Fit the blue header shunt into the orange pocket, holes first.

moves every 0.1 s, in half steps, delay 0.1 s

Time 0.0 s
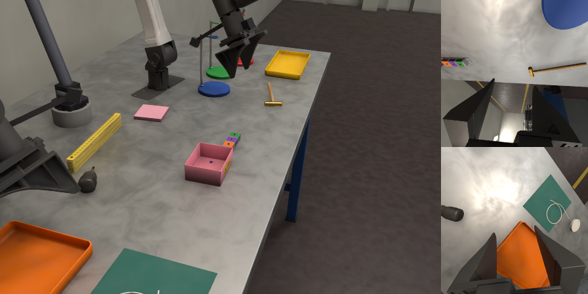C531 R441609394544590494553469421075 L516610529540588476550501587075

hold
L498500493502504501500
L497502481504512501500
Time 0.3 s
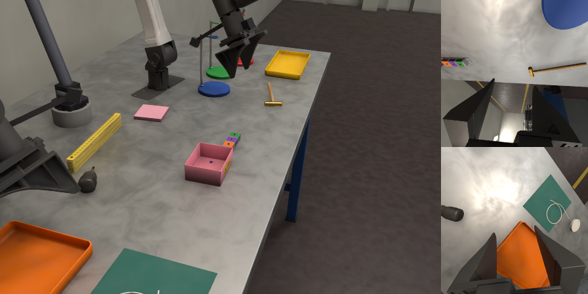C531 R441609394544590494553469421075 L516610528540588476550501587075

L491504462507524503500
L487506439512538503500
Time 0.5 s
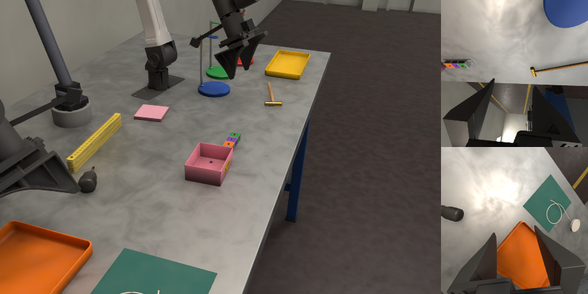C531 R441609394544590494553469421075 L515610526538589475554500584075

L481508417516554504500
L478510403517562505500
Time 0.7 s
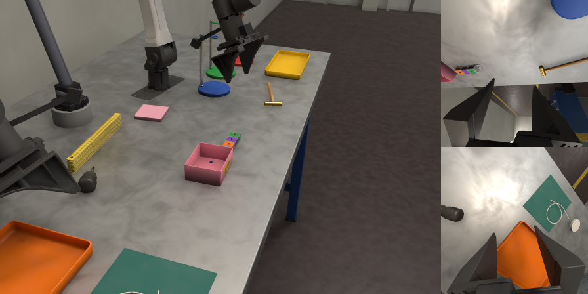C531 R441609394544590494553469421075 L514610519534590473566498575075

L476512396519568505500
L476512392519570505460
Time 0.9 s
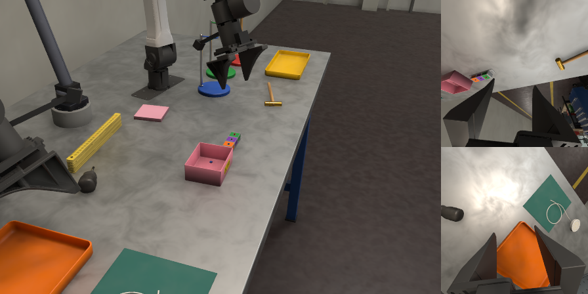C531 R441609394544590494552469421075 L512611510527592472580495559075

L473514393519570507460
L473514395517570507460
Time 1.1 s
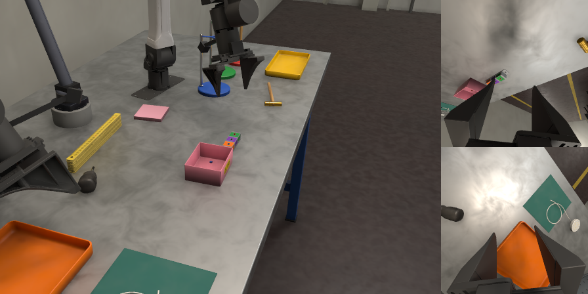C531 R441609394544590494552469421075 L509612499519594473592493538062

L472514392517572507461
L472516392515572506500
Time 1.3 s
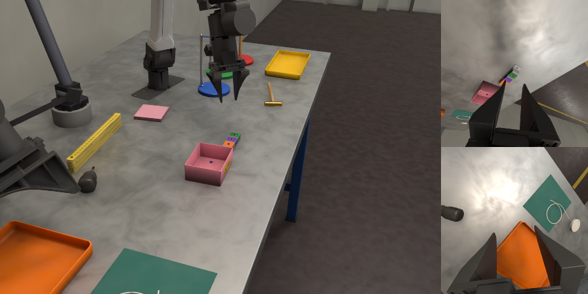C531 R441609394544590494552469421075 L507613489511596474599493515023

L472516392515570506500
L473516395514570508500
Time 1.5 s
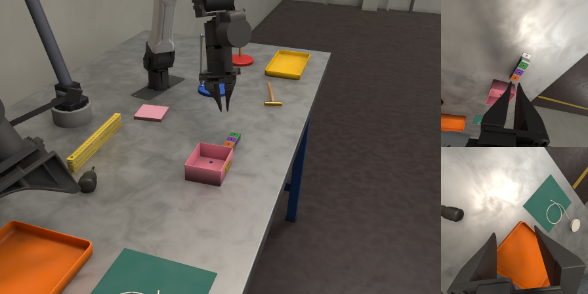C531 R441609394544590494553469421075 L504615478504597477599494490013

L473516399512568507500
L474514412512560507500
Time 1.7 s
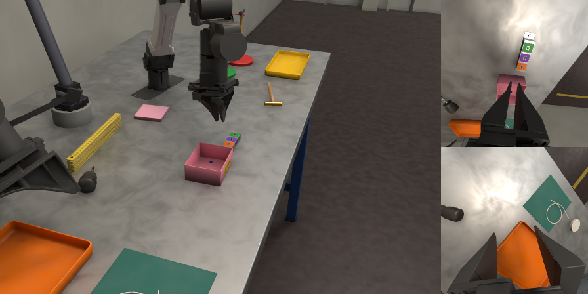C531 R441609394544590494553469421075 L502616467497598481594497467013

L478512431509548506500
L483512450505534504500
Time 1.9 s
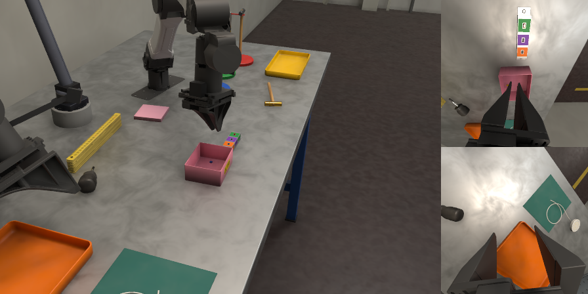C531 R441609394544590494552469421075 L500616459492599486586499449013

L488508476504520501500
L494506489
